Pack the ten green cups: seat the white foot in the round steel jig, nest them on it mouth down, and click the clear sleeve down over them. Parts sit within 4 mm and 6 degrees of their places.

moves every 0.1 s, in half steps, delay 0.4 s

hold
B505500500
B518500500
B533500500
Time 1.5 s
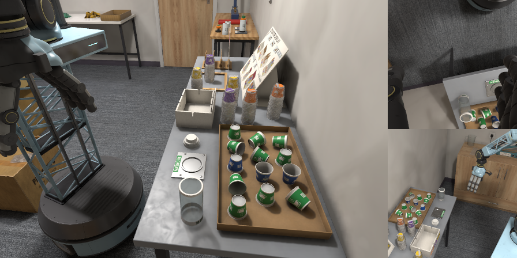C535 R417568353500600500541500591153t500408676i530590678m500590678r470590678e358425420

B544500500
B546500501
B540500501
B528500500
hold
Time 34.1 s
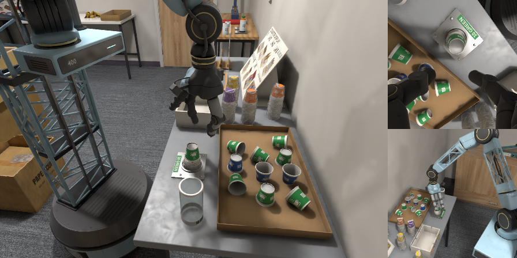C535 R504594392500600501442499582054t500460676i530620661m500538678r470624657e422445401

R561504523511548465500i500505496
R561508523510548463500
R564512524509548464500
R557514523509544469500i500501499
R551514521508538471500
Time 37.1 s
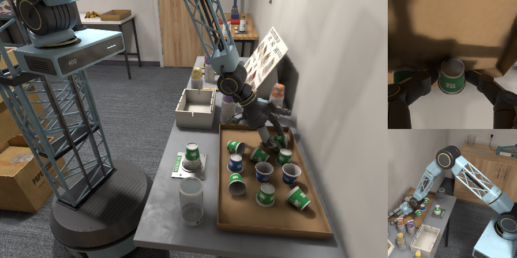C535 R570628411563576486537487592042t500466676i530625656m500530678r470624657e471474429

R481462494500492527500i500495504m500497499r500496503
R470458489502488539500i500495504m500498500
R456458484501486547500t500502500r500498502
R447460480502486548500i500496503r500496503
R438462480502486553500e494482519
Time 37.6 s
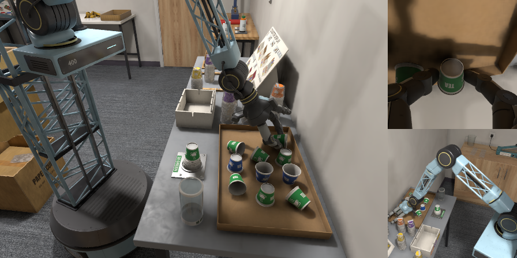C535 R569625411560579487536488592038t500467676i530621660m500528678r470623659e469471431

R423464472501484555500e500492518
R411462471502482557500
R400462468501482560500
R395466466501484560500
R393470467501484560500
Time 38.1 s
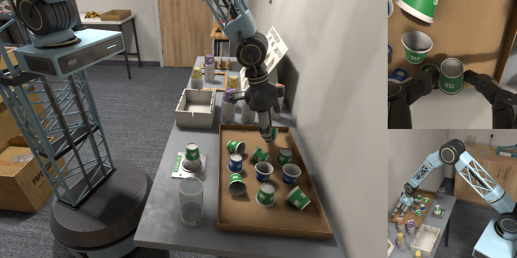C535 R555614407525597493526500596038t500467676i530616664m500528678r470617663e465461436

R393474467500482563500
R395480466501482564500
R404488470501482564500t500503499m500497499
R415494474501482564500
R428502478499482564500
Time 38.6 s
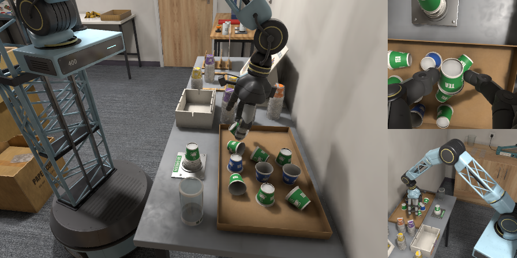C535 R528605398475597494507508599038t500467676i530616664m500528678r470616664e465462437

R443512484500482561500e554594518
R459520490500486549500e548590516
R477526494498492532500
R489522496498494519500
R495512498
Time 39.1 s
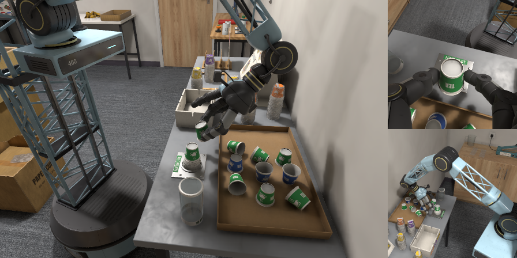C535 R502601391428568486486505599037t500468676i530616664m500528678r470616664e474476437

hold
hold
hold
R503512501
R503522501498500501500
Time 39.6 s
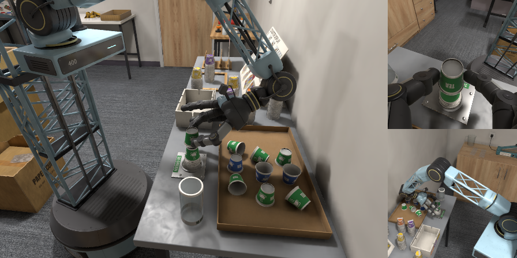C535 R496605389414547480477500597036t500468675i530616664m500528678r470616664e482491439

R503536501
R502544499
R500544500
R500536500t500501500
R498524501m500499500
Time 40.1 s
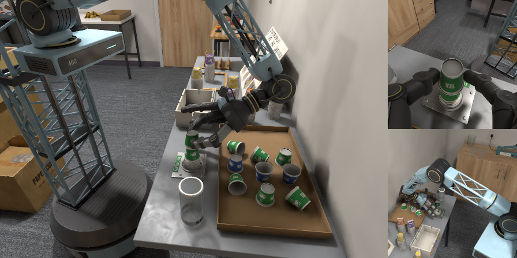C535 R496608389414547480477500597036t500468675i530616664m500528678r470616664e483493439

R500514500t500499500m500501500
hold
Rt500499500m500501500
Rt500499500
Rt500497500m500502500
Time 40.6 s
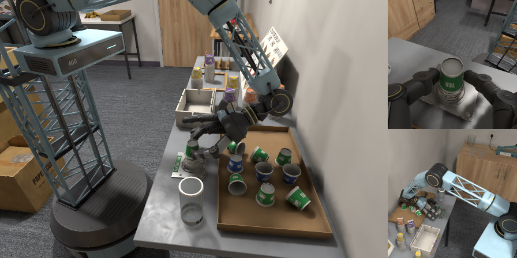C535 R496618389414546480477500597037t500468676i530616664m500528678r470616664e485502438

Rm500502500
R500498500t500499500m500501500
R502484504t500496500i500504497m500505500r500504497
R507464510499502498500t500496500i500507495m500506500r500506495
R519438524499510494500t500497500i500507494r500507494
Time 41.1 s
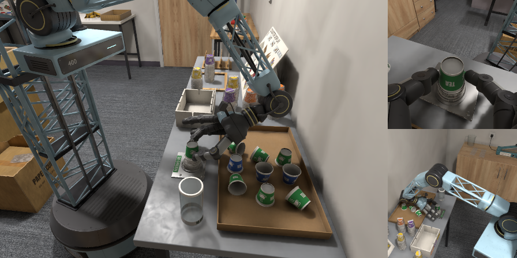C535 R497619389414547480477500597041t500466676i530616664m500530678r470616664e485502438

R532420540495520487500i500505496r500505496
R551432557491538473500r500503497
R572458567488552463500i500504496r500502499
R591480555489558461500i500502498
R604494537489558461500i500502498
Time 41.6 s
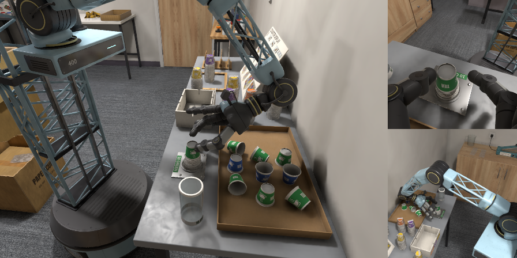C535 R500609393415549483482502598052t500461676i530622659m500537678r470622659e484496439

R609504507489558461500e494504474
R609514480488558459500
R601528455488558459500
R588542439489554461500i500503497
R570556440492542466500
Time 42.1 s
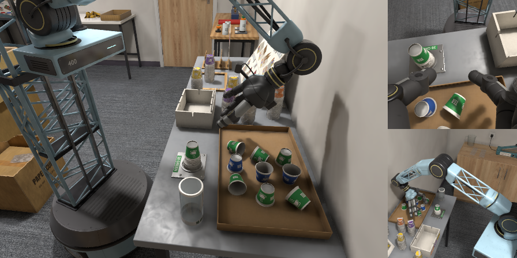C535 R520601407432573510527511596053t500461676i530622659m500537678r470625657e479485437

R553564450494530474500
R535558467495518485500
R519540479
R506520490
R501508497
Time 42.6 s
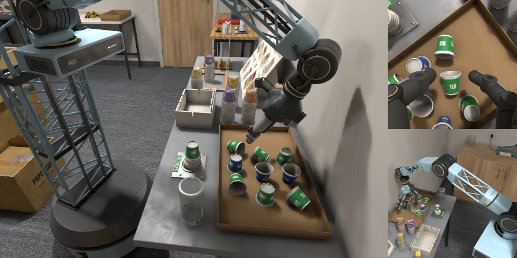C535 R547611395472592527573502569053t500461676i530622659m500537678r470625657e477491426

hold
hold
R496512497
R493526495499500498500
R492534497
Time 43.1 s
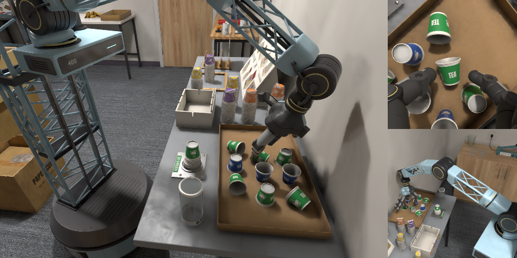C535 R551618391478594526576500564053t500461676i530622659m500537678r470625657e478498423

R494530501t500502500i500503498m500498500
R497522504t500505500m500494500
R501514502
R500506500t500505500m500494500
Rt500505500m500494500
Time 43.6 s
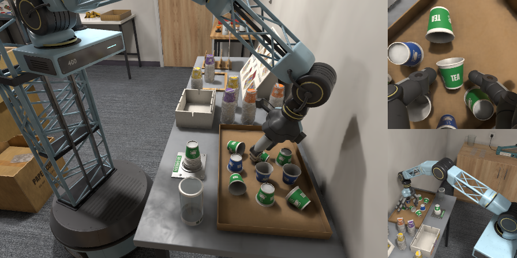C535 R550624391478594526576500564053t500461676i530622659m500537678r470625657e478500422

Rt500505500m500494500
Rt500501500m500499499
R498498501t500501500i500497502m500496499r500498502
R498486501499498498500i500495505r500496503
R496470502498498492500t500502499i500495504m500495499e492456511
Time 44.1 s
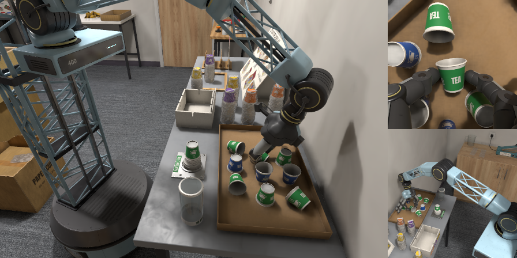C535 R550627391478594526576500564039t500467676i530624657m500530679r470625657e479501422

R489458501494496483500t500503499i500495505m500496499r500497503e484420526
R479456499488494477500i500498502r500496504e472394528
R472460498485494471500e457384522
R466464499485492467500r500499501
R457470499485492465500
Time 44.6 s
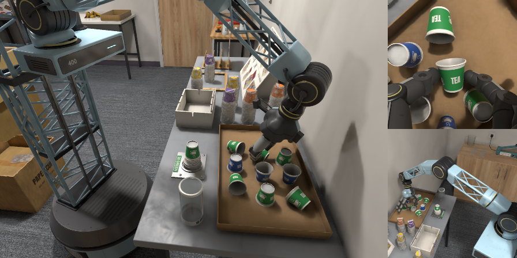C535 R549624391481595525576498565038t500467676i530622660m500529678r470621660e478497423

R453470499482492464500
R453474499483492466500
R453480499485492470500
R452484498487492471500
R456486498489494474500
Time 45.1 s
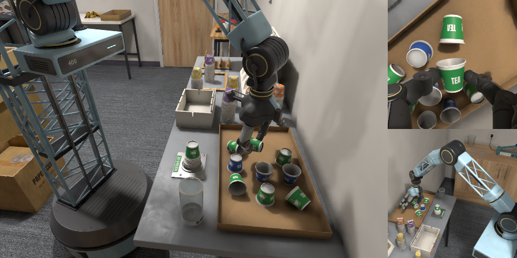C535 R542614391507599512569487571037t500468676i530619662m500528678r470618663e465467427

R463488498492496479500
R470492499492496484500
R470492499492496484500
R468494498494496483500
R467494497494496483500
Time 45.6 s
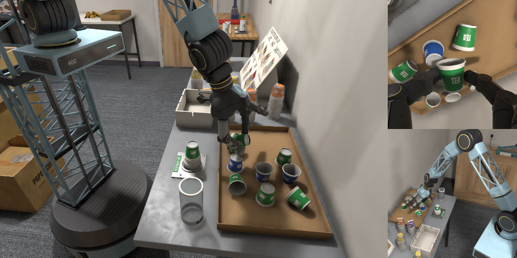C535 R529608390536593499558478578037t500468676i530620662m500528678r470619662e445449418

R468494498493494481500
R469494500493494481500
R462492497492494479500e425520433
R459494498491494478500e427524436
R457494499489494474500e428528438
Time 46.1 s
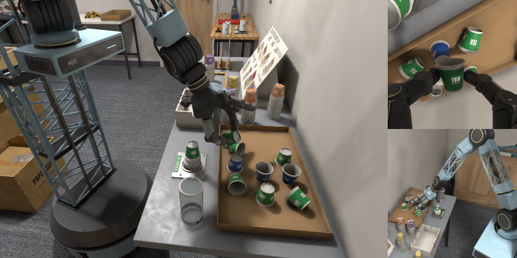C535 R521606390550586493552476582037t500468676i530620662m500528678r470619662e428447402

R449496497486494469500e429536435
R440498497484492463500e432544436
R438498498482488460500e437558433
R441500499482488455500e437580424
R445504497480488452500e458594427
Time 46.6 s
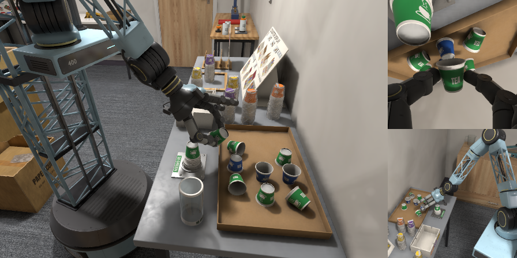C535 R512604389565575489543475587037t500468676i530620662m500528678r470619662e409452385

R451510496478488453500e490598440
R462514499480490456500e511596452
R476516501485492467500e512586462
R487516500492496479500
R493512499495498489500
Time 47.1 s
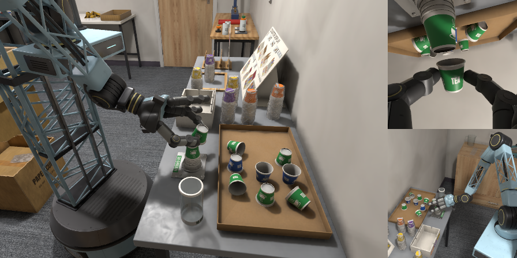C535 R495602388591539486523479595037t500468676i530620662m500528678r470619662e393468368

hold
hold
R500502500
hold
hold
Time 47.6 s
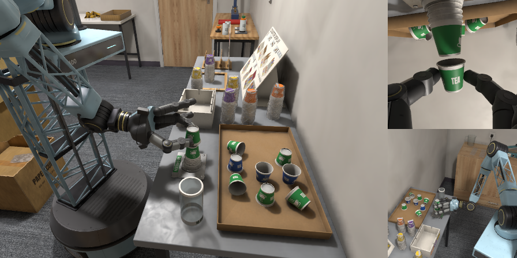C535 R490604388598517489514484598037t500468676i530620662m500528678r470619662e394486359

R496510500501500502500
R492522502
R494536501
R498544501
R500544500
R500536500t500502500m500498500
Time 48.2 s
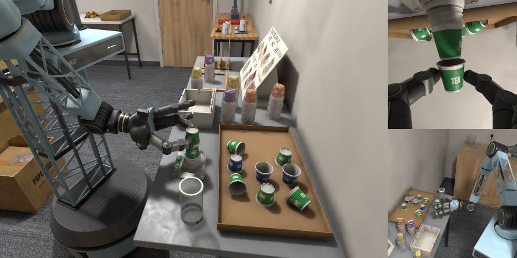C535 R490606388598518489514484598037t500468676i530620662m500528678r470619662e394488359

R500524500t500501500m500499500
R500514500t500499500m500501500
R500506500
Rt500498500m500501500
hold
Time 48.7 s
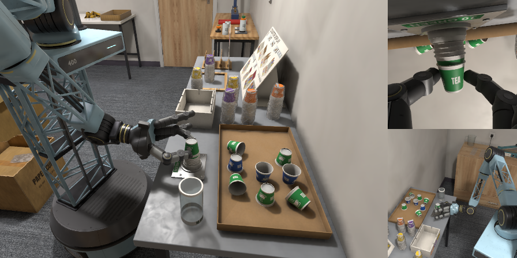C535 R489616388598517489514484598037t500468676i530620662m500528678r470619662e396498355

Rt500497500m500503500
hold
Ri500502499r500502498
R500496500i500503497r500504497e493496499
R496482502499500503500t500498500i500504497m500503500r500504496e488478504
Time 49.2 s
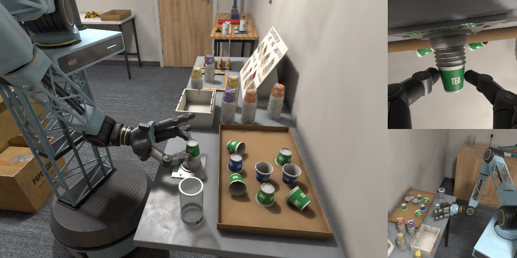C535 R489618388598518489514484598041t500466676i530620662m500530678r470619662e397500355

R494466501500502504500i500504497r500505496e487458509
R497450504505504509500e477434516
R502440508507506514500t500499500r500502498e484406531
R505436511508508521500i500501499e503386550
R526452516512512528500
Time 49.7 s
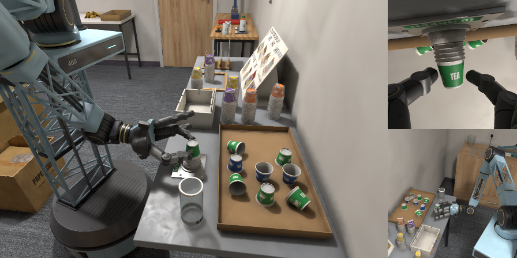C535 R489615388598519488515484598047t500464676i530621660m500534678r470622660e395498355

R545472522515514535500
R557490525517516538500i500502498
R561506527516516537500
R565518527515514533500
R568524524514512531500
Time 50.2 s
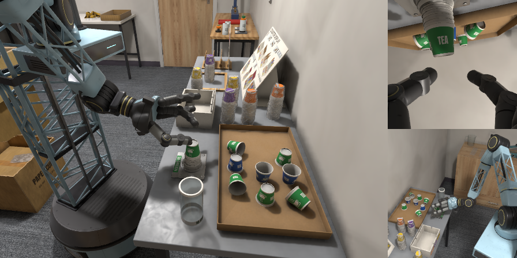C535 R492601391591538483526479594050t500463676i530623659m500535678r470624657e396473366

R561524523513512529500e575470572
R554526522512512528500i500503497e570480567
R552528518511512526500
R548526516510510524500
R540522513509508522500
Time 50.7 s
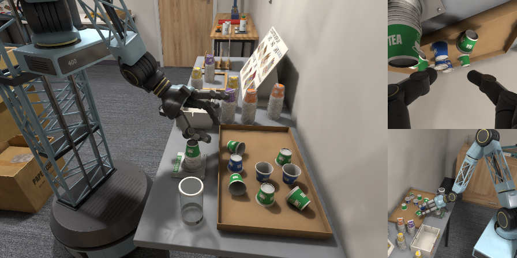C535 R509606398573566480544477587050t500463676i530623659m500535678r470624657e418454388

R532518511508508521500
R530516510508508521500
R527516509508508521500
R523514506507508519500
R519512506506508517500
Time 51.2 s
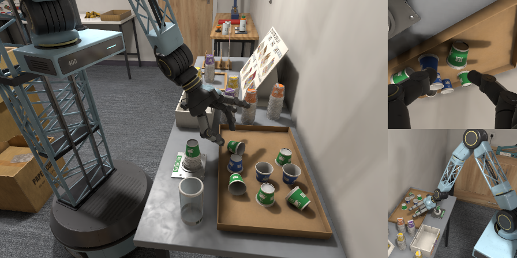C535 R521613403554582482557480580050t500463676i530622659m500535678r470624657e436451405

R516510505505506515500
R513506504504504512500
R507502501502504508500
R502500499
R500500500501502502500
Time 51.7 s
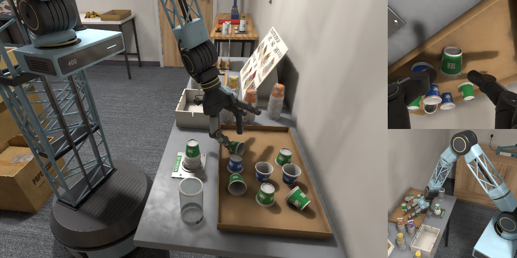C535 R528618405539591485565485574050t500463676i530622659m500535678r470624657e451450426

hold
hold
R499518498
R500534496
R504538494
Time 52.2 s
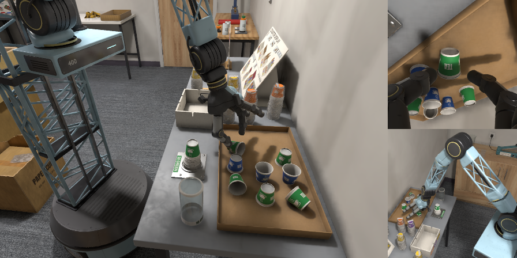C535 R529618405534593486568486572050t500463676i530622659m500535678r470624657e457451437

R504532498t500502500i500502498m500497500
R503522501t500505500m500494500
R502514499
R501506497t500505500i500503497m500494500
Rt500505500m500494500
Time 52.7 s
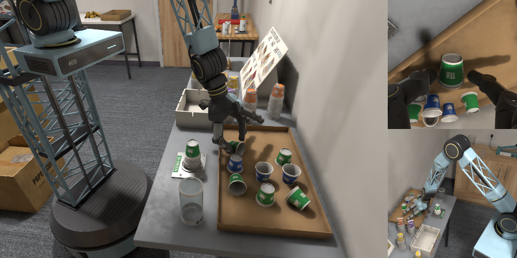C535 R530625404533593486568487572050t500463676i530622659m500535678r470624657e459455434

Rt500501500m500498499
Rt500501499i500502498m500496498r500497503
R498498501i500500499r500495505
R498484501504502500500t500503499i500499500m500496499r500493505
R497468499509504500500r500496503
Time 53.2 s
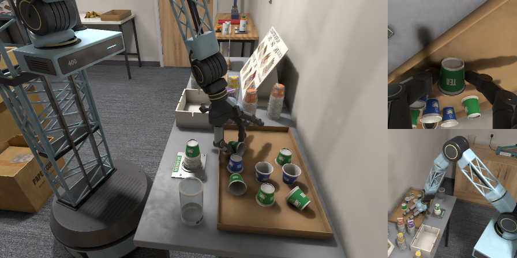C535 R530627404534593486568486572039t500468676i530621660m500529679r470624657e461458431

R492454493524514499500
R483448488538522501500r500498502e448470450
R478450482547526501500e444478439
R476458483552528501500e444490430
R470464481554528500500e444498425
